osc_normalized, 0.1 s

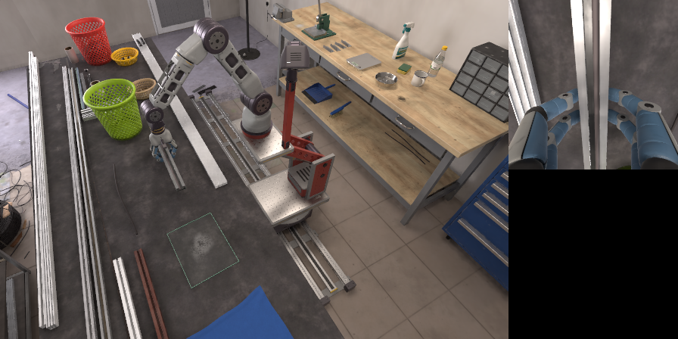R 713 54 1107, 1 1 -100, 100 0 1, 34, tips 18 -24 146, 18 25 146, -18 25 146, -18 -24 146. Base. Camera 779 1114 2121, -29 -59 -76, -89 46 -1

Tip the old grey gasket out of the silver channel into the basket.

[0.051, -0.026, 0.139, 0.009, -0.005, 0.000, 0.71, 0.000, 0.000, 0.000, 0.000, 0.000, 0.000, 0.000, 0.000, 0.000, 0.000, 0.000, 0.000, 0.000, 0.000, 0.000]
